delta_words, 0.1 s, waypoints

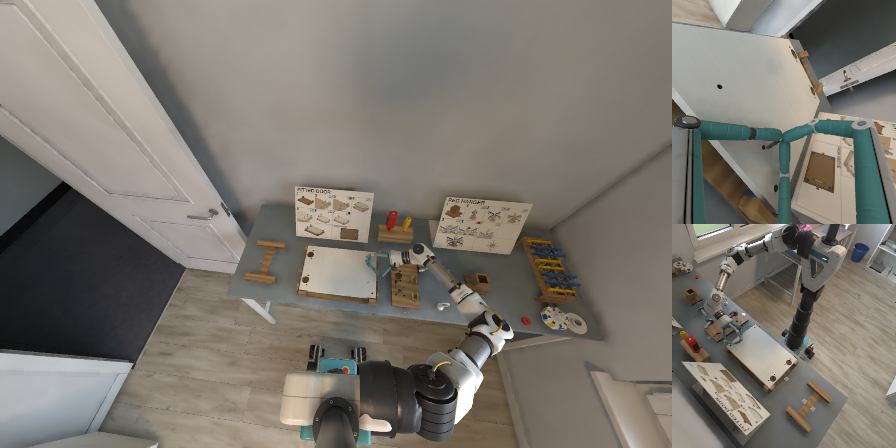R 131 1055 490, -88 46 10, -12 -44 89, 3, tips 0 -9 168, 4 2 167, -8 6 168. Base. Camera 1984, 0 82 57, 100 1 0

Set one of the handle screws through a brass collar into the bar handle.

R right 1 down 5 near 2 close 3t500501499i500500500m502497499 B500500500
